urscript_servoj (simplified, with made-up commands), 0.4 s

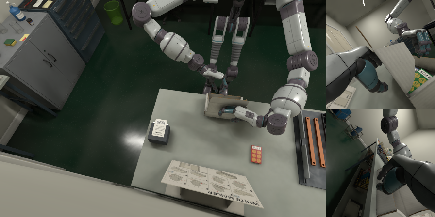R joints 109 54 -123 123 -28 -9 71, 574 -40 55, 45 31 -84, 1 94 35, 10, tips 21 43 153, 30 73 154, 5 73 154. L joints 78 24 -50 59 123 -79 -84, 795 21 117, -11 -56 -82, 16 80 -57, 72, tips 21 -12 154, 30 -103 155, 6 -104 155. Torso joints 484. Base. Camera 1292 -139 1094, -43 -21 -88, -24 96 -12
right: servoj([1.9027, 0.9428, -2.1495, 2.1408, -0.4893, -0.1485, 1.2348])
right: rq_move(234)
right: set_thumb([0.021, 0.043, 0.153])
right: set_index([0.030, 0.073, 0.154])
right: set_middle([0.005, 0.073, 0.154])
left: servoj([1.3677, 0.4225, -0.8789, 1.0324, 2.1459, -1.3844, -1.4641])
left: rq_move(102)
left: set_thumb([0.021, -0.012, 0.154])
left: set_index([0.030, -0.103, 0.155])
left: set_middle([0.006, -0.104, 0.155])
set_torso([0.484])
set_base([0.000, 0.000, 0.0000])

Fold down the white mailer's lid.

right: servoj([1.8865, 0.9420, -2.1314, 2.1208, -0.5045, -0.1196, 1.2282])
right: set_thumb([0.021, 0.043, 0.154])
right: set_index([0.030, 0.073, 0.155])
right: set_middle([0.005, 0.072, 0.154])
left: servoj([1.3608, 0.4200, -0.8775, 1.0481, 2.1412, -1.3710, -1.4555])
left: rq_move(101)
set_base([0.000, 0.000, 0.0002])
